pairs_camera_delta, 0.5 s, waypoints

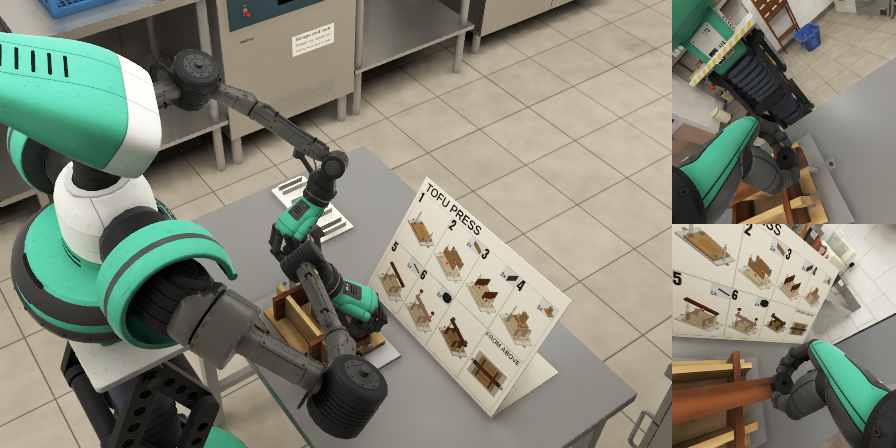R 43 198 1583, -1 70 71, 100 3 -2, 28, tips 15 25 124, 24 67 125, 6 71 125, -10 43 56, -22 42 51. L -96 54 1727, -1 71 70, 79 -42 44, 31, tips 19 -24 124, 24 -71 126, 5 -70 126, -10 -43 56, -22 -42 51. Base. Camera 1409, 1 -71 -70

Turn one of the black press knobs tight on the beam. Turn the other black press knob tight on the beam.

R: position x=+0 y=+2 z=-2 rotation rx=-0.3 ry=+0.2 rz=+0.4 grip=-15 thumb thumb_x=+8 thumb_y=+17 thumb_z=-5 index index_x=-2 index_y=-6 index_z=-1 middle middle_x=-1 middle_y=-10 middle_z=-4 ring ring_x=+0 ring_y=+0 ring_z=+0 little little_x=+1 little_y=-2 little_z=+1 | L: position x=-5 y=-25 z=-15 rotation rx=+0.4 ry=-0.1 rz=-3.2 grip=+25 thumb thumb_x=-3 thumb_y=+13 thumb_z=+0 index index_x=-1 index_y=-13 index_z=+0 middle middle_x=+1 middle_y=-14 middle_z=-1 ring ring_x=+0 ring_y=+3 ring_z=+6 little little_x=+0 little_y=+2 little_z=+5 | base forward=+1 left=-1 turn_left=+0.0
